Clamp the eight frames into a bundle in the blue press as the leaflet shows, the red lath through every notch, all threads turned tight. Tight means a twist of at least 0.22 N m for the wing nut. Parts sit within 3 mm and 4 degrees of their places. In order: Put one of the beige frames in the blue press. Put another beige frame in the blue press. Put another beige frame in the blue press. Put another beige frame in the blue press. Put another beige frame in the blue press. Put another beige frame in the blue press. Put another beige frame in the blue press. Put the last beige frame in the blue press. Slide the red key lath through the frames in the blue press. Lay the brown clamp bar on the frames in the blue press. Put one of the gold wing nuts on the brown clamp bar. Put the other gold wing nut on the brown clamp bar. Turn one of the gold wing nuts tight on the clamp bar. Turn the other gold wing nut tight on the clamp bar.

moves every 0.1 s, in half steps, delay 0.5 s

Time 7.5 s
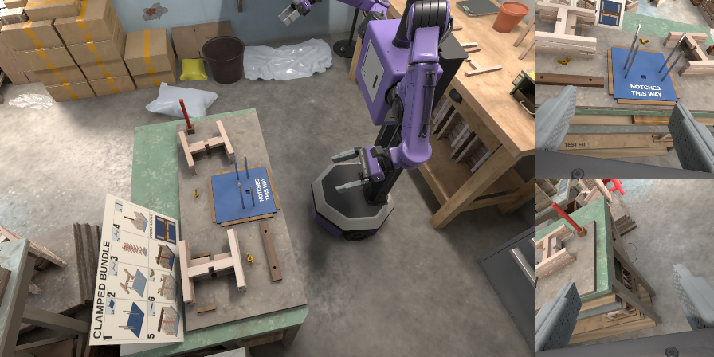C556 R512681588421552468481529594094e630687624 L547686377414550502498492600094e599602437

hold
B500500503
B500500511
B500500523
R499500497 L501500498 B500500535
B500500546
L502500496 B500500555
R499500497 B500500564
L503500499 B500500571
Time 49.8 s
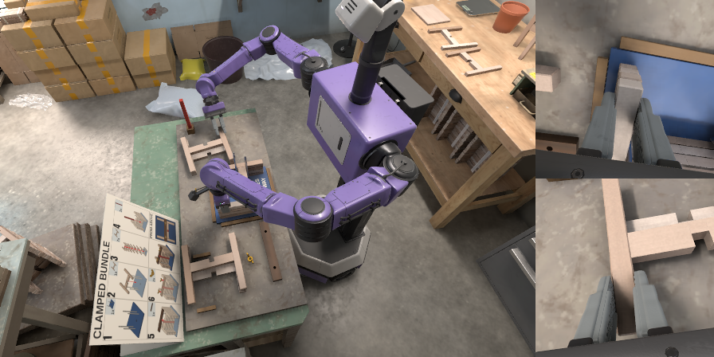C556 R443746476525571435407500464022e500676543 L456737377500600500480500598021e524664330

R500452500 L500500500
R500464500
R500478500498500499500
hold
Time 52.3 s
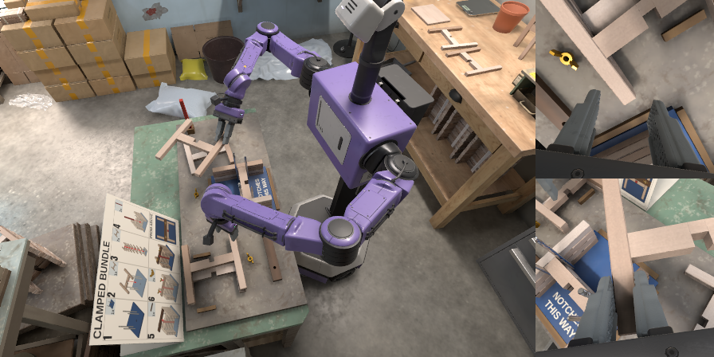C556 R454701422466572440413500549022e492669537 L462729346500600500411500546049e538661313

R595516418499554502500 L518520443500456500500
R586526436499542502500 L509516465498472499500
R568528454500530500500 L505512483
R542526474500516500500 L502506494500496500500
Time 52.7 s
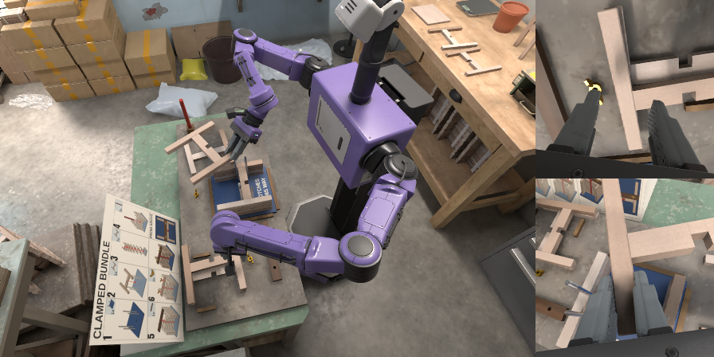C556 R465696402444572458440500580022e472658506 L469733327500600500400500505049e549664305

R522518489500508500500 L500502500500498500500
hold
L499500502
R502500501502500501500
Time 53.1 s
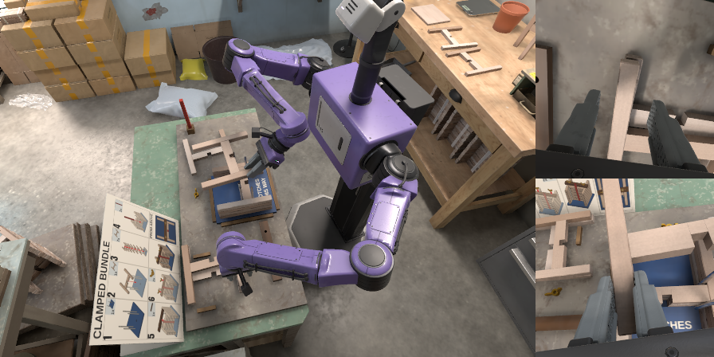C556 R482698387433571479471500596022e473646468 L473737316500600500403500476049e554666302

hold
hold
R500500500 L500504500
R499504502 L500510500
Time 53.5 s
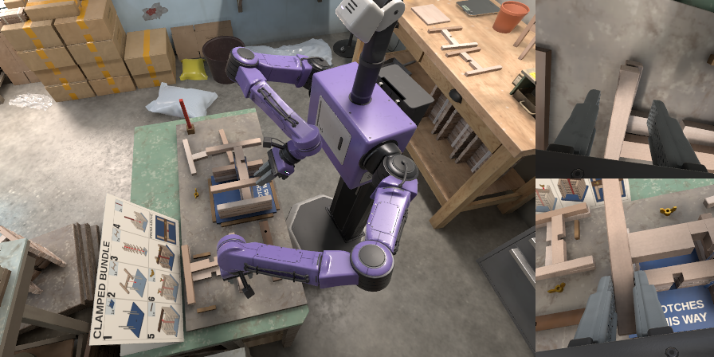C556 R487702383432571485479501598022e476646458 L473738315500600500404500473049e555667301

R501510502 L500520500
R501518502501502502500 L501530498500502500500
R502526501 L499538498
R500534500 L501540498
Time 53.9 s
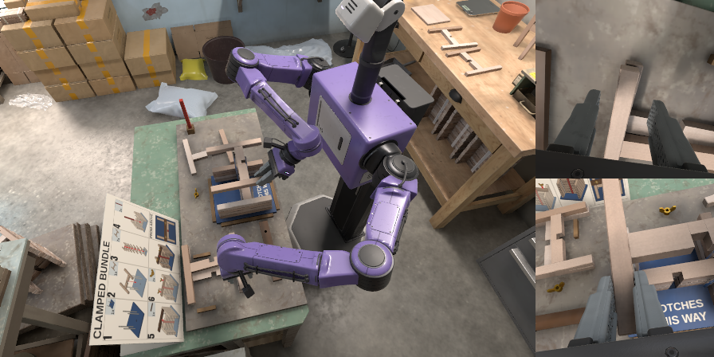C556 R487702383432572485479500598022e476646457 L473738315500600500404500473049e554667301

R500542500 L500536500
R498550501 L499528502
R499558502 L499518502
R499564502 L500510500
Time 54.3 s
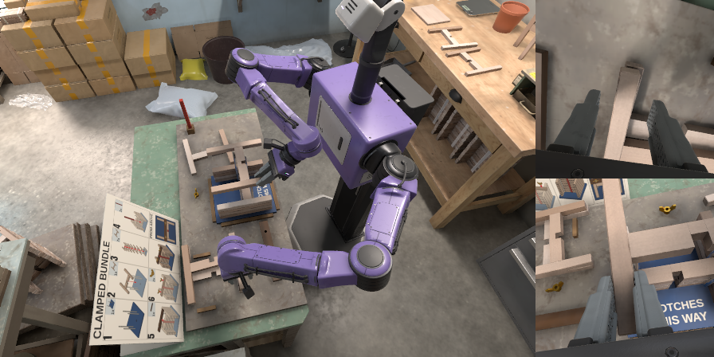C556 R487704384432571485479500598022e476647457 L473741315500600500404500473049e554668302

R500568500
R500566500 L500502500500500500460
R500558500 L500500500500500500460
R502546501 L500500500500500500470
